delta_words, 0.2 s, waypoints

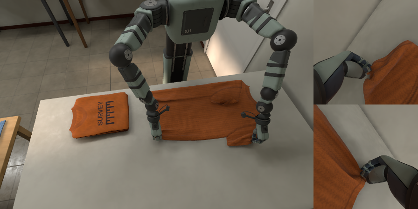R -6 899 366, 1 100 0, 16 0 -99, 0, tips 15 40 101, 19 50 105, 4 47 105, -10 44 102. L 507 874 332, -1 100 1, -16 -1 99, 0, tips 14 -40 102, 18 -47 106, 3 -42 104, -11 -40 102. Base. Camera 1701, -1 84 54, 100 2 0

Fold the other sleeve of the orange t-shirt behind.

R up 6 away 3t504528481i497477489m500489495r500499500 L left 2 up 17 away 14 tipaway 0t505470478i498525487m501507496r500501500
